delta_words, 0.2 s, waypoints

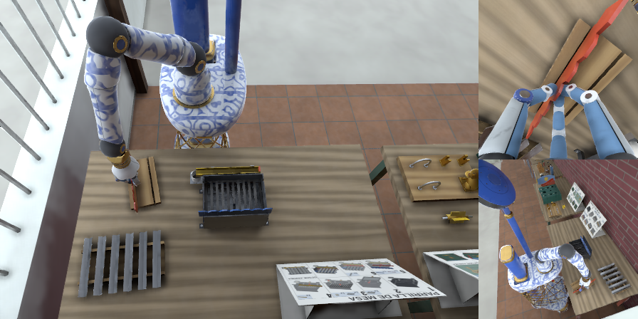R -341 1068 488, 0 100 0, 96 0 27, 0, tips 0 -10 147, 5 5 146, -6 4 146. Base. Camera 1114, 5 87 48, 100 -6 0

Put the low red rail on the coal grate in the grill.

R right 1 up 39 away 1 ccw 2 open 23t500524485i477482478m524483479 B500500500
